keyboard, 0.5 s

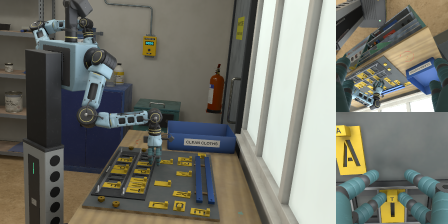R -18 613 1540, 7 100 -2, -8 -1 -100, 34, tips 19 -25 131, 19 25 131, -19 16 130, -19 -16 129. L -431 208 2057, 26 94 -23, 65 1 76, 112, tips 19 66 131, 19 -66 131, -19 -66 131, -19 66 131. Base. Camera 652, 2 23 97, 100 -7 0

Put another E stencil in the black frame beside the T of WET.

R> d81 r23 w30 q1 l1 z7 thumb 0 -1 0 index 0 1 0 middle 0 10 1 ring 0 -10 1
